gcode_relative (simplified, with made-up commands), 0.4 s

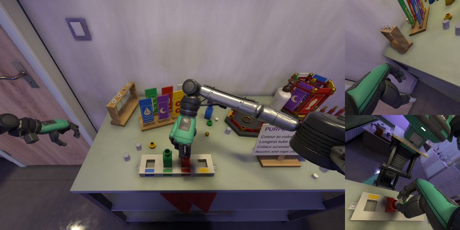R 380 -51 921, -6 -4 -100, -94 34 5, 8, tips 16 34 124, 24 57 126, 7 57 125, -10 43 56, -22 41 51. L 484 459 848, 1 0 -100, -86 50 0, 39, tips 15 -20 124, 24 -74 126, 6 -73 125, -10 -40 66, -21 -39 60. Base. Head 0 40. Camera 114 0 1362, 72 0 -70, 0 -100 0

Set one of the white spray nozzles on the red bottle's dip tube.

T1 G91 G1 X0.2 Y-0.2 Z-1.3 A0.0 B0.0 C0.0 S0.0
T1 M100 (thumb) -0.9 0.5 -1.2
T1 M100 (index) 0.2 -0.6 -1.3
T2 G91 G1 X0.0 Y0.0 Z0.0 A0.0 B0.0 C0.0 S38.5
